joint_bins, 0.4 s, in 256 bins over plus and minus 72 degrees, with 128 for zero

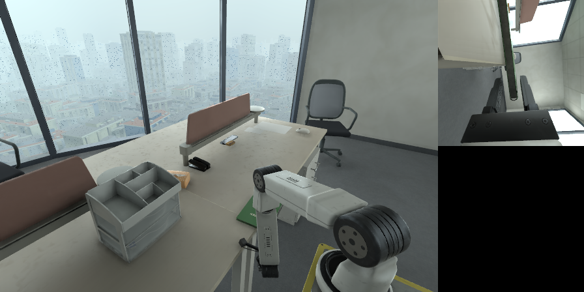R joints 32 97 98 -151 104 97, 411 -298 3, 49 -87 0, 0 0 100, 31. Camera 163 404 729, 52 -74 -43, -82 -57 0

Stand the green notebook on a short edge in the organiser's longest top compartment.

131 127 124 124 124 125 116
